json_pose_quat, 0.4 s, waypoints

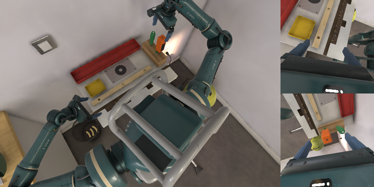R 436 -369 284, 8 2 -100, 99 -10 7, 110. L 361 144 90, 7 -66 -75, -99 -11 0, 110. Base. Camera 43 95 884, 27 -25 -93, -60 -80 4
{"right": {"position": [0.436, -0.369, 0.284], "rotation": [0.016, 0.742, 0.669, 0.036], "gripper": 0.110}, "left": {"position": [0.361, 0.144, 0.090], "rotation": [0.236, 0.698, -0.623, 0.263], "gripper": 0.110}, "base": [0.000, 0.000, 0.000]}

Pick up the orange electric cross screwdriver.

{"right": {"position": [0.428, -0.393, 0.274], "rotation": [0.002, 0.730, 0.683, 0.003]}, "left": {"position": [0.361, 0.144, 0.091]}}
